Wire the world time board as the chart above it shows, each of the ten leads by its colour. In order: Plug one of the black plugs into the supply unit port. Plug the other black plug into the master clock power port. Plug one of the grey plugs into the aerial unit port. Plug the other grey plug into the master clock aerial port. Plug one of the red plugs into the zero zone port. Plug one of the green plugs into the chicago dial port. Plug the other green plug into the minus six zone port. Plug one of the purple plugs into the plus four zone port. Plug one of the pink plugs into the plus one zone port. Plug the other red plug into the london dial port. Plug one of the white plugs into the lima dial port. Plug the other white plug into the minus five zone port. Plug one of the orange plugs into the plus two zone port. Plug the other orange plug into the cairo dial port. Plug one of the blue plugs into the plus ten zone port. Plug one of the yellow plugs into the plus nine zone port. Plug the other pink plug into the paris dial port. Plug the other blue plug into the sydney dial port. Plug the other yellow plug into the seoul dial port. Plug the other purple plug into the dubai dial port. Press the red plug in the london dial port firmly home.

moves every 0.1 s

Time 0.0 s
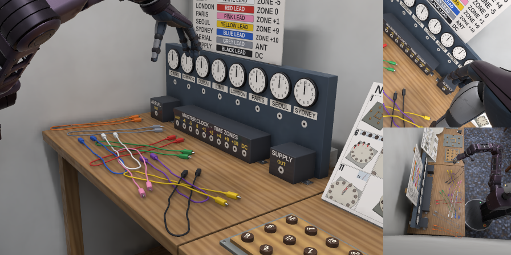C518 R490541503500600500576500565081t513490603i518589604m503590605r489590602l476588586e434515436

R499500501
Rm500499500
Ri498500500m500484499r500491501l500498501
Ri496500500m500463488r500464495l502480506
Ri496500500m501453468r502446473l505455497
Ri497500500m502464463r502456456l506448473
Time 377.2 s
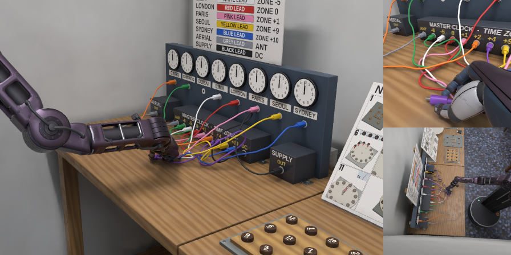C518 R476622556456576549574500567004t513527604i513551605m505536562r492534555l482533550e421580486

Rt500514496i502486496r500500497l501500498
Rm500500497l501500498
Rm500500497r500500498l501500498
Rt500514495i502487495r500500498
Rm500500497r500500498l500500498
hold
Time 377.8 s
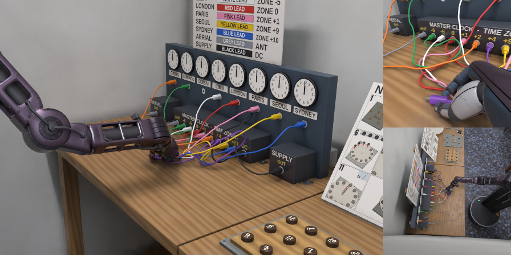C518 R476622556456576549574500567003t514527604i513550605m505536556r492534551l483533546e421580486

Rm500500497r500500498l500500498
hold
R497500502
R490497508t500515495i502487495m500501499r500501498l500501499
R482494515
R477491520500500500500t501513496i502488496m500501499l500501499
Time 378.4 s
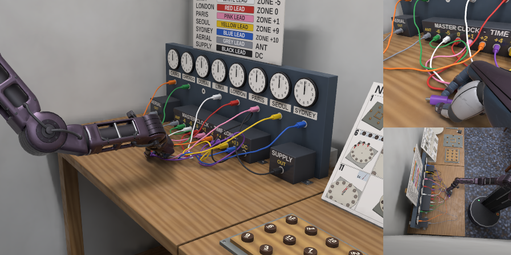C518 R471621560456576548574500567003t513528604i513550605m506537553r492534548l482534544e419581486

R476490522t501511497i502490497r500501499l500501499
R476491522t501513496i502488496
R477492522t501514495i502487495l500501499
R477492522t501515495i502486494r499501499
R477491522500501500500
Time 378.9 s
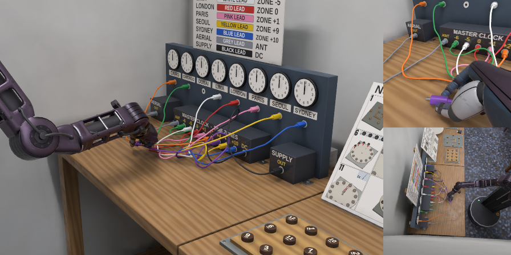C518 R461617570456576548574500567003t513528604i513550605m506538553r492535547l482535543e414585488

R478492521t501514496i502488496
R481493518t501515495i502486495r500501500
R488496511t502513496i502488496
R495498504t501508498i501492498
Rt501507498i501494498m500500501r500500501l500500501
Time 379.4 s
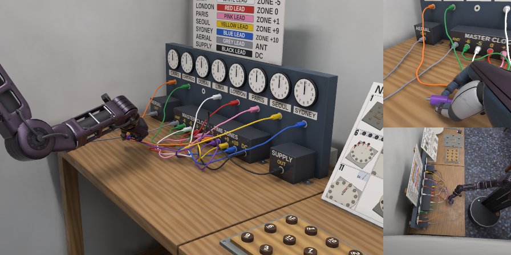C518 R453615577457576549575500567004t512528604i513551605m506538553r492536547l482535543e410587491

hold
Ri501493498m500500502r500499501
R499500499r500499501l501499501
R500500497500501500500 B501500502
R501499494 B503499504
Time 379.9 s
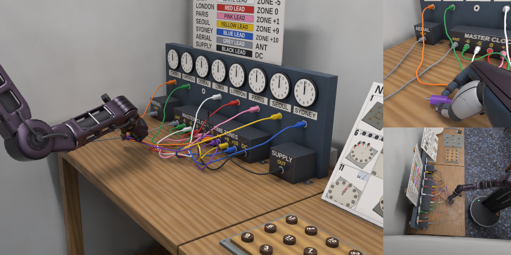C518 R453615577457576549575500566004t512528604i513551605m506538555r492535549l482534544e410587490

R501499491500501500500 B505498505
R502500489500501500500 B506498507
R503501485500502500500 B507498509
R503500482500503500500 B508497511
R503499480500503500500 B509496512
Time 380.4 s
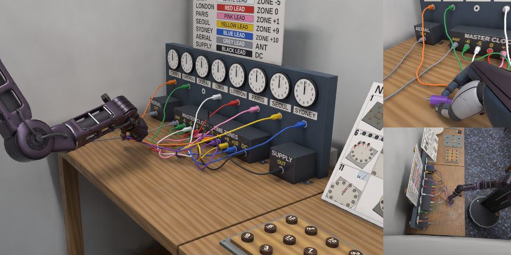C518 R453614577457576549575500566004t512528604i513551605m506538555r492535549l482534544e410587491

R505500477500503500500 B511496514
R505500475500503500500 B512496515
R505500473500503500500 B513496516
R505500472500503500500 B513496517
R506500470500504500500 B514496518
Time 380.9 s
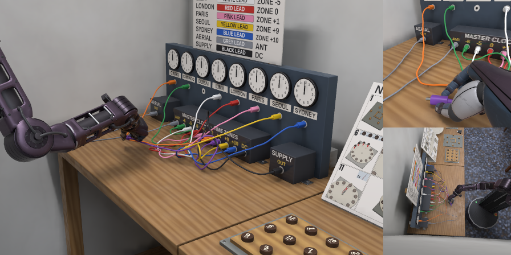C518 R453615577456576549575500566004t512528604i513551605m506538555r492535549l482534544e409587491

R506499468500504500500 B514495519
R507500467500504500500 B515495519
R507500467500504500500 B516495520
R507500467500504500500e491498480 B516495520
R506500467499504500500 B515494520
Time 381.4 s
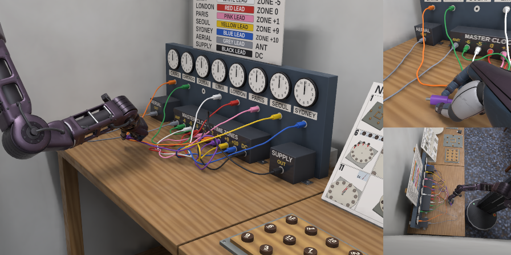C518 R453614578456575549575500566004t512528604i513551605m506538555r492535549l482534544e408586493

R506500466499504500500 B515495520
R507500466500504500500 B516495520
R506500468500504500500 B515495519
R506500469500504500500 B515495519
R506500470500504500500 B514495518
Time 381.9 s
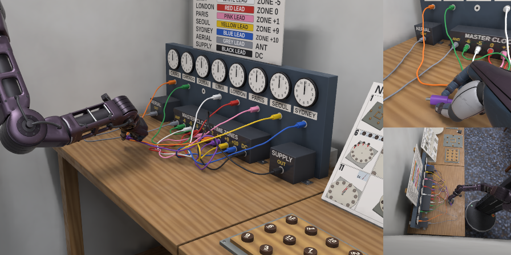C518 R453615577456576549575500566004t512528604i513551605m506538555r492535549l482534544e405583496

R506500472500504500500 B513495517
R505500474500503500500 B512496516
R504499476500503500500 B511497515
R503499478 B510497513
R503499481500502500500 B509497512
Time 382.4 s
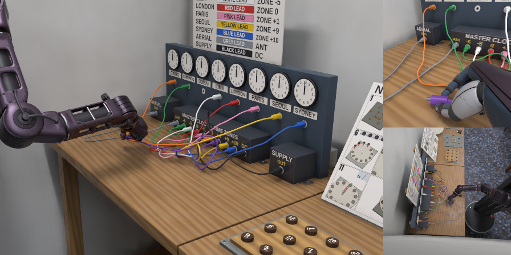C518 R453614577456576549575500567004t512528604i513551605m506538555r492535549l482534544e403580498

R504500482500502500500 B508497510
R503500486500502500500 B507497509
R502500489 B506498507
R501500492500501500500 B504499505
R500500495 B502499503
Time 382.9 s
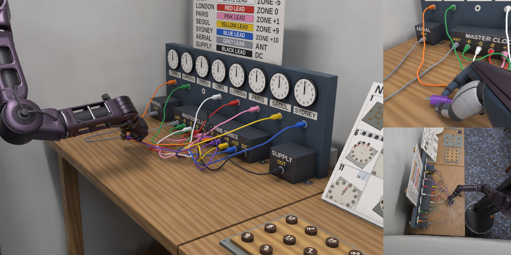C518 R453614578456575549574500567004t512528604i513551605m506538555r492535549l482534544e402579500

hold
hold
hold
hold
R496492510
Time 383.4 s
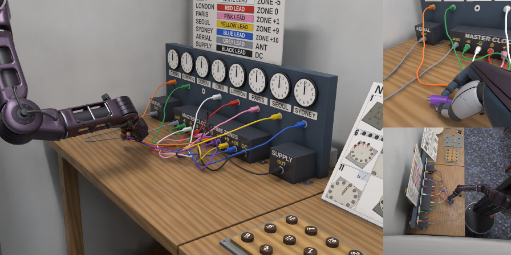C518 R453614578456575549574500567004t512528604i513551605m506538555r492535549l482534544e402579500

R493484520500501500500
R493481527500505500500
R494482529500509500500
R495484529500511500500t501508498i501492498
R496485529500512500500t501509497i502491497
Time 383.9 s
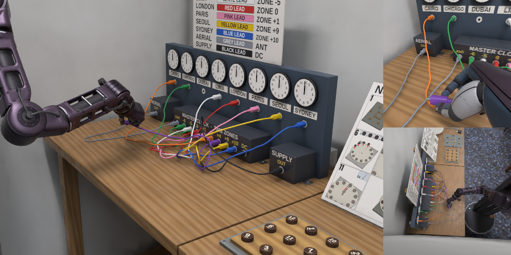C518 R451606591462575554582500557004t512528604i513551606m506538555r492535549l482534544e403581505

R497486530500513500500t501508498i501492498m500500499r500501499l500501499
R497486531500513500500t501507498i501493498
R498486531500512499500m500499500l500500501e493516534
R498486531500512499500m500500501r500500501l500499501
R497487529500512500500t501508498i501492498
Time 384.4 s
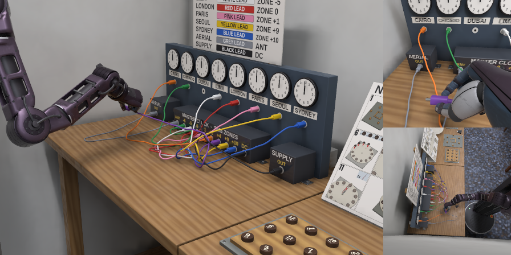C518 R451599607475575561593500537004t512528604i513551606m506537555r492536549l482534544e400589520

R497489526500511500500t501509497i501491497e498507529
R498493516t502511497i502489496m500500499r500500499l500501499e502503516
R499497507t502509498i502490497m500500498e502500506
Rt502507498i501493498m500500499e501500501
R498500500500500500500
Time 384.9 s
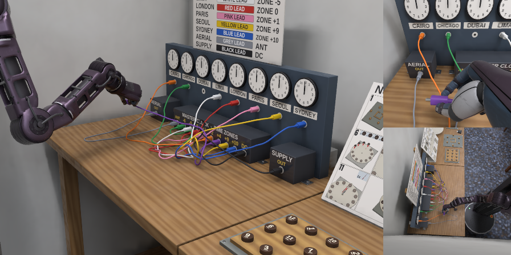C518 R451596612480575563595500530004t512528604i513551606m506537554r492536548l481535544e399591528

R498500500m500500501r500500501l501499501
hold
hold
R512494499500507499500e509497499
R524489497501515497500e511497504
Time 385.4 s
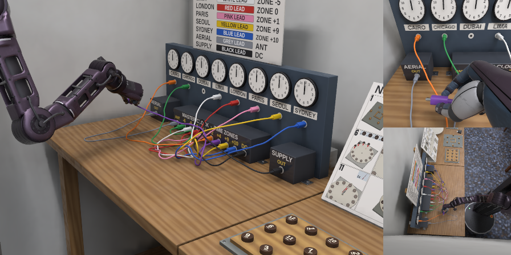C518 R454595612485575564597499524004t512528604i513551606m506537554r492536549l482534545e400590528

R532488496501522495500i501492498
R534490496502528494500t502509497i502491497r500500499l500501499
R534491496501531494500t502511497i502489496m500500499
R534491496501532494500t501513496i502488495r500500498
R536492498500531494500t501514495i502487495l500500499
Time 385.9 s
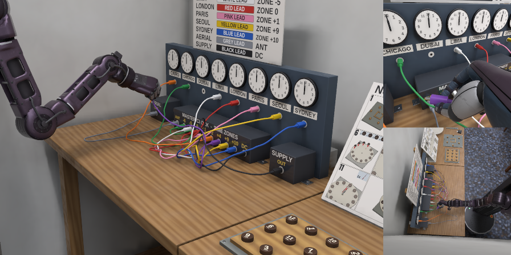C518 R473590610524573564596490476003t513528604i513550605m506537554r492536548l482535544e397592542

R537494501499532493500t501516495i502486495
R536497506498532493500t502517494m500500499
R534499511497531494500i502485494
R532502518497531494500
R530504522497530495500
